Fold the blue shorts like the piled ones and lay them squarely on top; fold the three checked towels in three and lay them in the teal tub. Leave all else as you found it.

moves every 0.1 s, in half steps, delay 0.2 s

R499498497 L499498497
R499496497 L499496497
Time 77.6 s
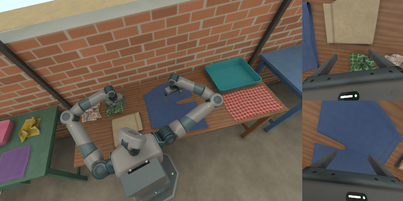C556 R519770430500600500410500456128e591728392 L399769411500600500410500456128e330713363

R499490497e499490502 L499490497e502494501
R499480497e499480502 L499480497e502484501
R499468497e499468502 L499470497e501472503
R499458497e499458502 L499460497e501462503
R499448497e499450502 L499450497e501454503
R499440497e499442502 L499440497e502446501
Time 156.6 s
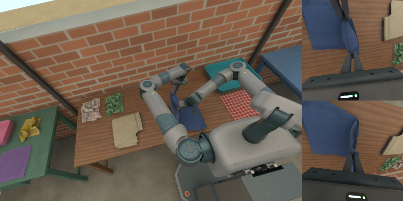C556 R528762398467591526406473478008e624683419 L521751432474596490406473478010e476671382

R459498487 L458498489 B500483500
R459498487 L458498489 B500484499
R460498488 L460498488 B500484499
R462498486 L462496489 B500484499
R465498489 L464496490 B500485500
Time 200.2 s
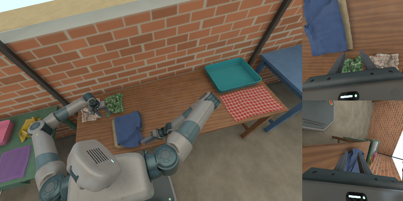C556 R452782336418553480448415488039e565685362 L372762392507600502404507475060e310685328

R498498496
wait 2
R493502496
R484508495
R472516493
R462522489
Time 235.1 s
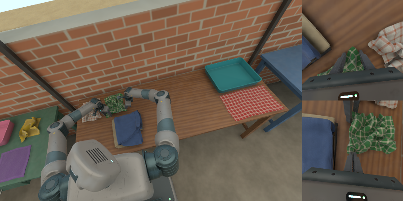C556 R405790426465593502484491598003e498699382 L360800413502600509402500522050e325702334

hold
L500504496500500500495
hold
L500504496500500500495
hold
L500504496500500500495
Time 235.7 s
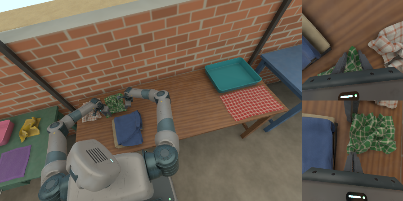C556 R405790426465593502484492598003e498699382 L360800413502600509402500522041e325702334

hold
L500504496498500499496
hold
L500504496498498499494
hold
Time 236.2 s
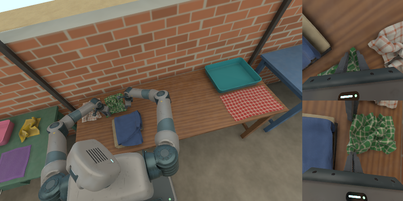C556 R405790426465593502484491598003e498699382 L360800413502600509403500522032e325702334

L502504497500500500496
hold
L502504497500500500495
hold
L502504497500500500495
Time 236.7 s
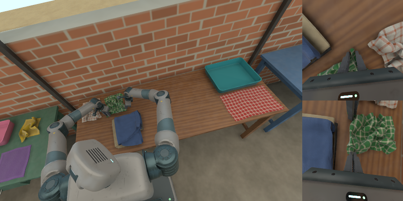C556 R405790426465593502484491598003e498699382 L360800413502600509402500522018e325702334

hold
L502504497500500500496
hold
L502504497498500499495
hold
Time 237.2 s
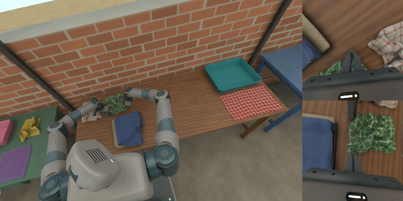C556 R405790426465593502484491598003e498699382 L360800413502600509402500522009e325702334

hold
hold
hold
L502504497500500500490
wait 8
R504492498503500499500 L499488497502500501500
R507484500504498498500 L499472497
R511470502506498494500 L497446501506498501500
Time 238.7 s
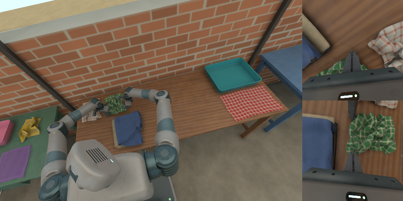C556 R405790426465593502484491598003e498699382 L360800413502600509402500522003e325702334

R513458501507498492500 L496424502506498501500
R514448499508498491500e503454511 L495408504508500502500
R515438502510498492500 L496400507508500502500
R514430504510498492500 L498398508511500502500
R513422505511500493500 L499396509512500500500
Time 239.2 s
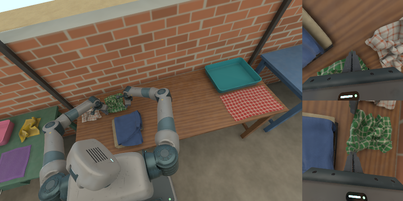C556 R407784427468595506482488598003e500691384 L359788414501599513402498521003e319694333

R512414507513502494500 L498396511513500498500
R513406510513502494500 L500394512513500498500
R511400509512502495500 L498394511513498498500
R510396511512502495500 L500394512513498498500
R508394510514502496500 L501394510513498498500
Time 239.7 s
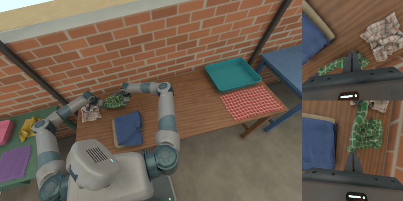C556 R409767429473595515482480596003e504679386 L359767416501598521402496521003e313684330

R507392509514502496500 L501394510513500498500
R506392506514502496490 L501394505513500498500
R505392503512504495500 L501396503513500498500
R506394501513504498500e504432498 L502394501513500498500
R504394500512502500500 L503396499513500501500
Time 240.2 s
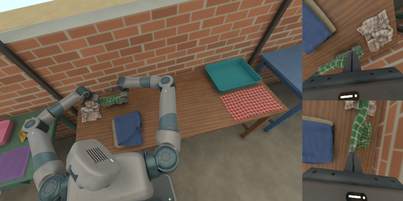C556 R411746431475594524483472594003e507666386 L358746418502595530402496520003e308674328

R505396499513502501500 L501394498512498503500
R505396499512502503500 L501394498514498504500
R504396498512502503500 L504394498512498503500
R504396498512502503500 L504394498512498503500
R503394499514502504500 L504394498512498503500
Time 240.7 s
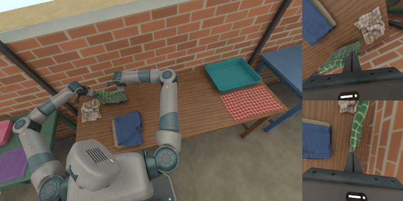C556 R412723431476591533485463592003e510653385 L359723418500592539402493518003e305665325

R503394499514502504500 L502394497512498503500
R504394498514502504500 L501394498514500504500
R502394497512502503500 L501392498514500504500e503446495
R502392497512502503500 L504394498514500504500
R501394498512504503500 L504394498512498503500
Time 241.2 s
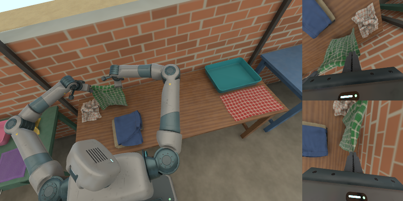C556 R412704431474588541487455588003e512642383 L359704419499588547402490517003e304655323

R501396498514504504500e500446484 L504400498512498503500
R501404498512502503500 L501406498511498504500
R502420497511502502500 L501420498510498503500
R502438497509502501500 L501436498508500502500
R502460497 L501460498
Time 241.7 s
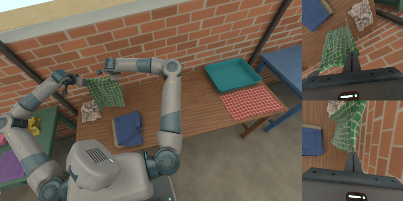C556 R412684431473583549489447584003e513631379 L359684419496584554402486515003e305645321

L501478498503500502500
R501490498502500501500 L501492498
hold
hold
hold
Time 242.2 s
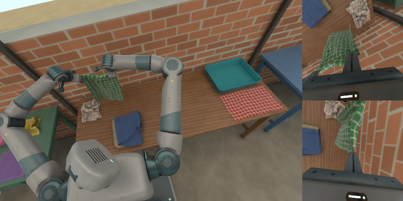C556 R412677431474582551490445583003e513629378 L359677419495582557402485514003e305643321

hold
hold
hold
hold
hold
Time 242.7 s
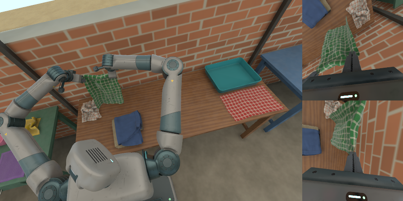C556 R412677431473581551490445583003e513629378 L359677419495582557402485514003e305643321

hold
B500498500
B501493500
L504498498500500500500 B502485500
B503476500
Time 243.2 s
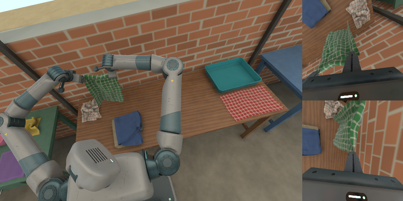C556 R412677431474582551490445583003e514629379 L359677419495582557402485514003e306643321

R511500502 B503467500
B504459500
B505452500
B506446500
B506440500
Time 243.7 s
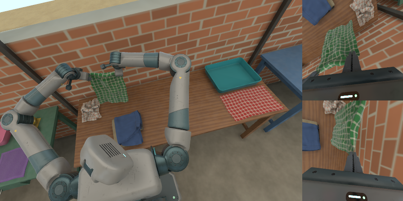C556 R427678437473582551490445583003e531629385 L374677424495582557402485514003e323643328

B506436499
B507432499
B507429499
B508426500
B508425500
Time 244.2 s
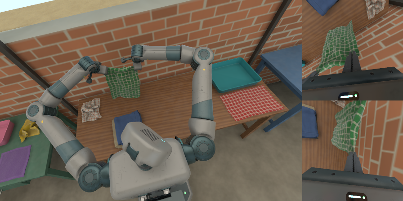C556 R457677447474582552491445583003e562629396 L405677435496582557402485514003e354643339

B508425500
B507426499
B507428499
B507431499
B507435500
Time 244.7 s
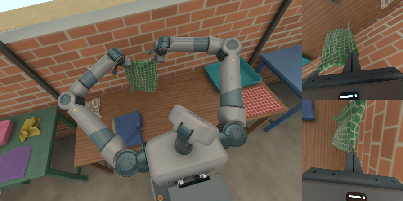C556 R494678461473582551491445583003e599629409 L442678448496582556402485514003e391643352

B506440500
B506446500
B505452500
B504459500
B503467500
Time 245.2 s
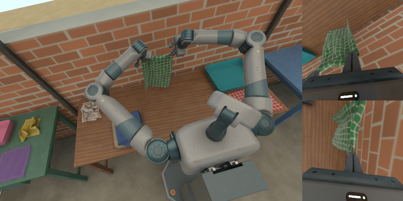C556 R527678472473581551491445583003e627629419 L474677460495582556402485514003e419643362

B503475499
B502483499
B501491500
hold
hold
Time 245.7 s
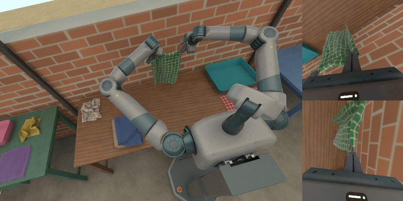C556 R538678476473581551491445583003e639629423 L486677464495582556402484515003e430643366

hold
hold
hold
hold
hold
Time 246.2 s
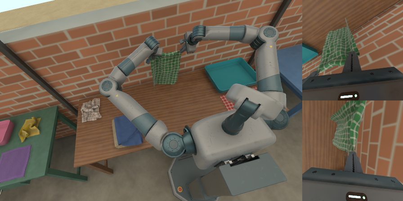C556 R537677476474582552491445583003e638629423 L485677463496582557402485515003e430643366

hold
hold
hold
hold
hold
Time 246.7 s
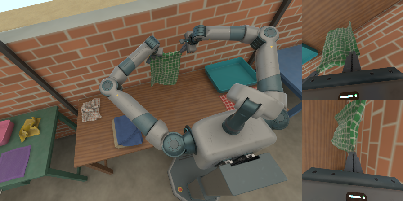C556 R538678476474582552491445583003e639629423 L485677464496582557402485515003e430643366

hold
hold
hold
hold
hold
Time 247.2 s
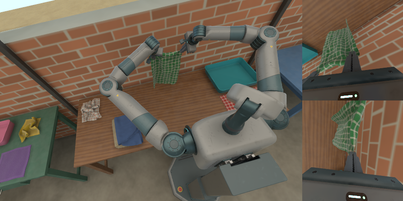C556 R538678476474582552491445583003e639629423 L485677464496582557402485515003e430643366

hold
hold
hold
hold
hold
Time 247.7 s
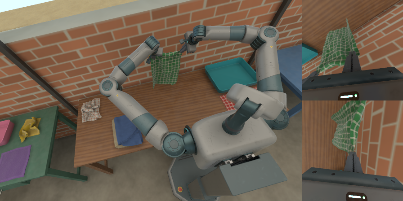C556 R538678476474582552491445583003e639629423 L485677464496582557402485515003e430643366

hold
hold
hold
hold
hold
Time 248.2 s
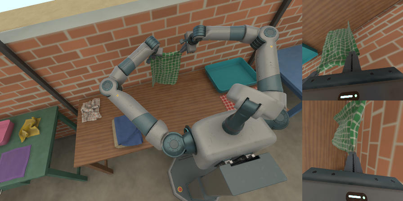C556 R538678476474582552491445583003e639629423 L485677464496582557402485515003e430643366

hold
hold
hold
hold
hold
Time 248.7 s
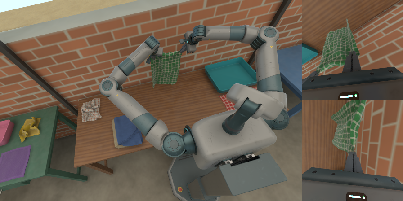C556 R538678476474582552491445583003e639629423 L485677464496582557402485515003e430643366

hold
hold
hold
hold
hold
